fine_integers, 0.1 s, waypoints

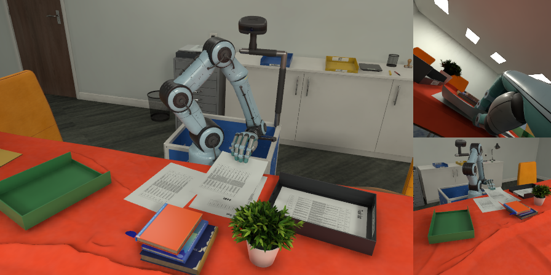R 333 193 32, 82 -7 -57, 57 -5 82, 0, tips 18 44 149, 25 61 150, 5 61 150, -15 58 145, -33 60 130. Camera 1535 404 730, -86 -27 -44, -30 95 1
33293,19338,3197,16994,15633,8088,0,1801,4440,14896,2536,6053,14971,461,6051,14954,-1485,5767,14507,-3317,5985,13027

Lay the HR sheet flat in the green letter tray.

33603,19316,5807,17063,15654,8082,0,1825,5330,14630,2479,5576,14812,501,5777,14896,-1485,5759,14508,-3307,6040,13026
